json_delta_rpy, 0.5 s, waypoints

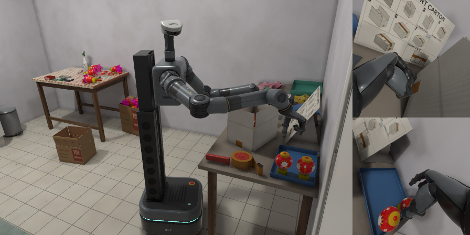R 701 -379 207, 2 -14 -99, 96 28 -2, 51, tips 16 0 124, 28 91 125, 6 43 74, -13 40 66. L 661 102 95, -21 -88 -43, -97 12 23, 0, tips 23 -44 81, 24 -47 124, 6 -44 75, -13 -41 67. Base. Camera 325 -1570 820, -15 90 -40, 99 14 -5

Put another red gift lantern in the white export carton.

{"right": {"position": {"x": 49.9, "y": -75.0, "z": -42.8}, "rotation": {"roll": -1.2, "pitch": -2.4, "yaw": -10.5}, "thumb": {"thumb_x": 0.2, "thumb_y": -0.6, "thumb_z": -0.1}, "index": {"index_x": 0.4, "index_y": 0.1, "index_z": 0.0}, "middle": {"middle_x": 0.0, "middle_y": 0.2, "middle_z": -0.7}, "ring": {"ring_x": -0.1, "ring_y": -0.2, "ring_z": -0.4}}, "left": {"position": {"x": 0.1, "y": 0.0, "z": -0.1}, "thumb": {"thumb_x": 0.1, "thumb_y": -0.5, "thumb_z": -0.5}, "index": {"index_x": 0.3, "index_y": 1.5, "index_z": -0.1}, "middle": {"middle_x": 0.0, "middle_y": 0.3, "middle_z": 0.2}, "ring": {"ring_x": 0.1, "ring_y": 0.3, "ring_z": 0.6}}}
